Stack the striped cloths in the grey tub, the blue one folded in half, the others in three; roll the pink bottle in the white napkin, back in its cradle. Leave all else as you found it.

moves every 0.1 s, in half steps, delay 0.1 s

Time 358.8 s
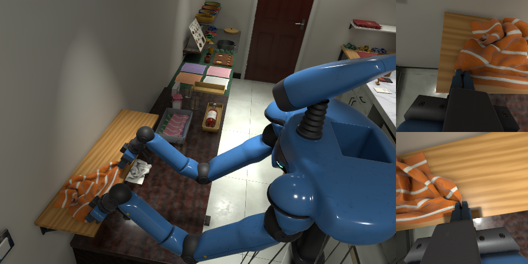C535 R424736503448585510519500598005e519733494 L410738431441579518529499596008e508737402

L502508509
L502508509
hold
L502508506
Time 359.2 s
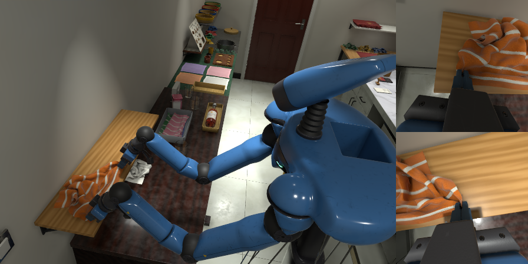C535 R424736503448585510519500598005e519733494 L410738432441579518529499596004e508737402

hold
L501508504
hold
hold
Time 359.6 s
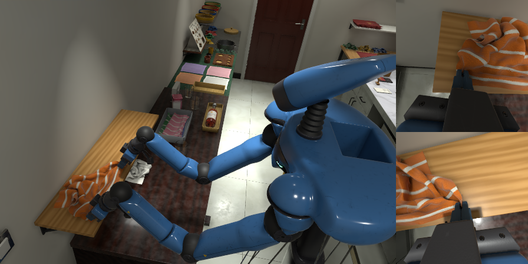C535 R424736503448585510519500598005e519733494 L410738432441579518529499596004e508737402

R501494502500498503500 L504498502499494496500
R504488502499498506500 L508486501497488493500
R507484505501500507500 L511476501497486493500
R509478505501500507500 L516470500498488494500
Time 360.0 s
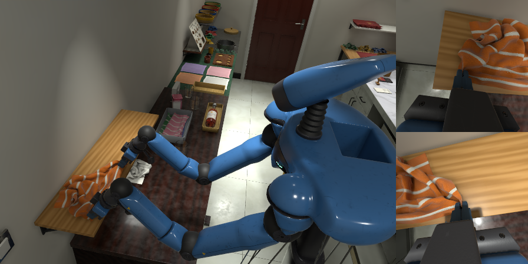C535 R425734503446584509518501598005e520733494 L411736432443581514523499597002e507736404

R514470504502500506500 L517462499498492497500
R517464502501500504500 L520458499
R521458501 L523454500501500502500
R527454502501500502500 L524454501501500504500
